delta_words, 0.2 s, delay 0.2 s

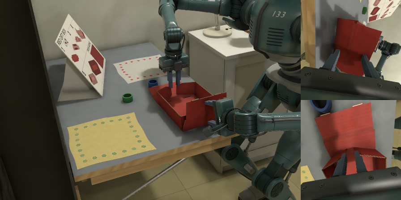R 54 643 1274, -1 100 1, 93 1 36, 22. L 160 621 1000, -33 35 88, -13 -94 33, 59. Base. Camera 1488, -3 49 87, 100 7 0

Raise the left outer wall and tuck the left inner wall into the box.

R right 2 down 9 near 1 tipright 1 open 4 L left 7 up 2 away 18 tipaway 0 open 1 B500500500
